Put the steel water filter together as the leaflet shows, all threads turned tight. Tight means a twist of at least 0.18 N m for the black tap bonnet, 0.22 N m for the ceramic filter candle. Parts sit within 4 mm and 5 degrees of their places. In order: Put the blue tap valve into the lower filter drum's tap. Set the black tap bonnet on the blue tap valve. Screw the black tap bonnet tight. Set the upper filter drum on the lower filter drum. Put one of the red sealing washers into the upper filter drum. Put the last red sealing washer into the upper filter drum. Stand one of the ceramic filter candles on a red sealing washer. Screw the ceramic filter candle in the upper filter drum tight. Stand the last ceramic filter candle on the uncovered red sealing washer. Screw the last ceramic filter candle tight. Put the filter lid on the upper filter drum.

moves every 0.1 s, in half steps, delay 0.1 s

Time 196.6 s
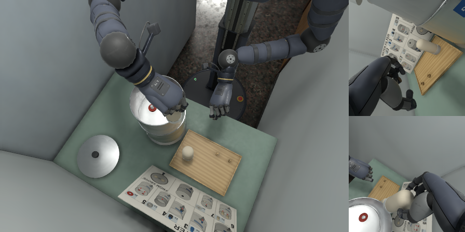C569 R485634313500600500585500448029t515516624i515575625m506545563r490543556l478542551e435613390 L531702329527585456558523579025t517481607i516425608m506456574r490460566l479461559e612656383

R496494511 L496496508 B478501438
B477501433
R501496504 B477501433
B478501438
B481501447
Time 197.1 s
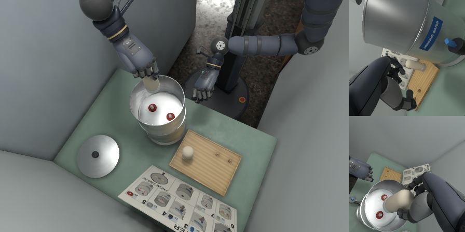C569 R466633342500600500571500429029t515516624i515575625m506545563r490543556l478542551e435613425 L514701347516585450574523563025t517481607i516425608m506456574r490460566l479461559e606657379

B486501461
R500500497 B492500478
L500502497
R499502493 L501502494
hold
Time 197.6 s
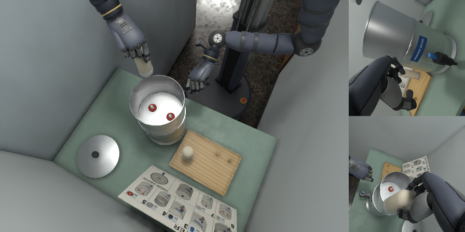C569 R460633355500600500563500423029t515516624i515575625m506545563r490543556l478542551e439613445 L510701355511585449580523555025t517481607i516425608m506456574r490460566l479461559e603656378

hold
R502496503
hold
hold
hold
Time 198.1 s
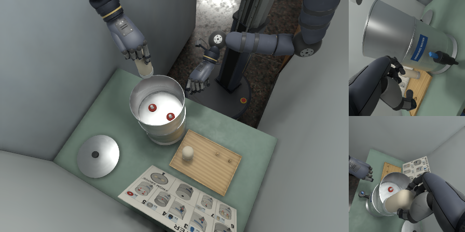C569 R461633354500600500563500423029t515516624i515575625m506545563r490543556l478542551e439613444 L510701355511585449580523555025t517481607i516425608m506456574r490460566l479461559e604656378

hold
R506506478
R511518459
R512540437
R508562425500496500500
